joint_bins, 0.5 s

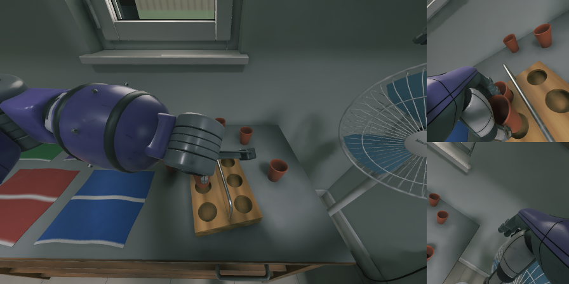R joints 37 120 23 98 114 -77 19, 444 -376 1222, 0 0 -100, 100 0 0, 96, tips 15 -12 123, 21 106 124, 4 106 125, -13 107 122. L joints 124 27 -95 131 56 -102 114, 432 32 926, 0 0 -100, -98 -20 0, 47, tips 15 -15 124, 24 -76 125, 6 -77 125, -10 -42 56. Torso joints 365. Base. Head 0 42. Camera 189 0 1251, 74 0 -67, 0 -100 0

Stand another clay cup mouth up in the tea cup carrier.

128 128 128 128 128 128 128 255 128 128 128 128 128 128 128 128 128 128 128 128 124 128 123 128 121 130 130 86 128 128 128 128 128 128 128 128 128 128 128 128 128 128 128 128 128 128
